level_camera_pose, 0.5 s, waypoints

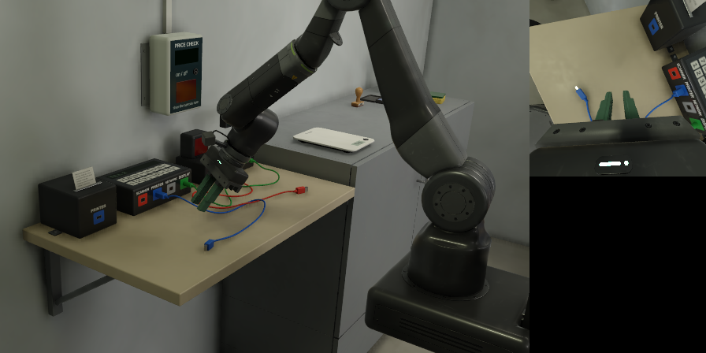R -116 534 1325, -53 85 -7, -56 -29 77, 19. Camera 616, 2 33 94, 100 -5 0
R471634581447585493444471577019

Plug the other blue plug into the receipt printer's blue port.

R480638567447581474418460541019
